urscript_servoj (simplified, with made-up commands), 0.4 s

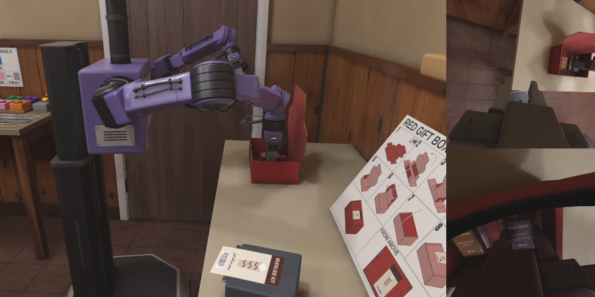R joints 111 37 62 99 -49 -87 91, 510 -151 819, -1 0 -100, -18 -98 0, 47. L joints 86 75 120 112 -43 -103 63, 490 275 1005, 31 -38 -87, -21 -92 32, 34. Torso joints 626. Base. Camera 235 -1148 1245, 12 93 -34, 99 -12 2
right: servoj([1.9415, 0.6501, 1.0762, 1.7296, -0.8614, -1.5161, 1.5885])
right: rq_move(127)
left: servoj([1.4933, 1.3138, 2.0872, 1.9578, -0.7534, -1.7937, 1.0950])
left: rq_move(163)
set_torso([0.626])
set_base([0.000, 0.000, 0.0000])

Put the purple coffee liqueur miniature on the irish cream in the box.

right: servoj([1.9090, 0.5647, 1.1004, 1.6339, -0.8427, -1.5269, 1.5534])
right: rq_move(153)
left: servoj([1.4970, 1.3531, 2.0833, 1.9484, -0.7475, -1.7941, 1.0830])
set_base([-0.008, 0.000, -0.0152])
